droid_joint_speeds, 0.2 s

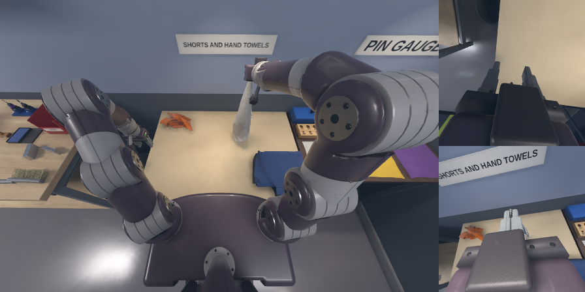R joints -9 10 -6 117 69 -8 -64, 579 -136 1287, 88 1 -47, 1 -100 -1, 5. L joints 30 34 12 101 6 28 -35, 431 392 973, 10 0 -100, 0 -100 0, 50. Torso joints 766. Base. Head 0 58. Camera 11 1 1627, 53 0 -85, 0 -100 0

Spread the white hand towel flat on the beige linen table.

[0.00, 0.00, 0.00, 0.00, 0.00, 0.00, 0.00, 1.00, 0.00, 0.00, 0.00, 0.00, 0.00, 0.00, 0.00, 0.46, 0.000, 0.000, 0.000, 0.00, 0.00, 0.00]
